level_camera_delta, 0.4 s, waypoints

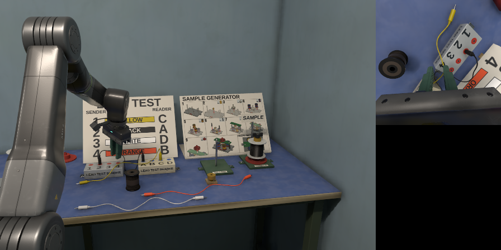R -276 424 1039, -15 97 19, -75 -24 62, 20. Base. Camera 535, 0 29 96, 100 0 0

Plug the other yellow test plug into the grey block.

R429526481465533521500 B500500500
